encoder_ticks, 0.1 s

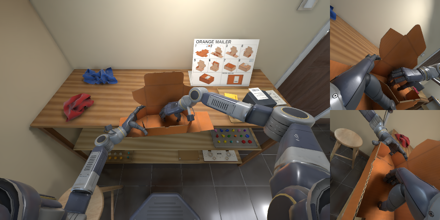R joints 29 72 -98 71 103 -48 -52, 523 -31 817, 4 1 -100, 13 99 1, 61, tips 10 6 124, 22 80 125, 4 85 125, -13 85 121, -28 87 109. L joints 83 16 -88 78 116 -45 -21, 505 89 857, 13 -99 -8, -99 -12 -8, 96, tips 18 37 105, 22 -129 107, 4 -130 107, -13 -131 104, -31 -125 83. Torso joints 554. Base. Head 0 50. Camera 105 1 1411, 64 0 -77, 0 -100 0
2382,2865,936,2855,3220,1499,1454,61,10,6,124,22,80,125,4,85,125,-13,85,121,-28,87,109,2992,2236,1043,2938,3373,1540,1809,96,18,37,105,22,-129,107,4,-130,107,-13,-131,104,-31,-125,83,554,0,0,2048,2047,2621

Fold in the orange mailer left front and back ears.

2383,2853,937,2851,3216,1503,1450,60,15,10,125,21,84,125,4,84,125,-13,85,121,-28,88,109,2996,2233,1034,2946,3364,1557,1821,96,19,34,107,22,-129,108,4,-130,107,-13,-131,104,-30,-126,83,554,0,0,2048,2047,2621
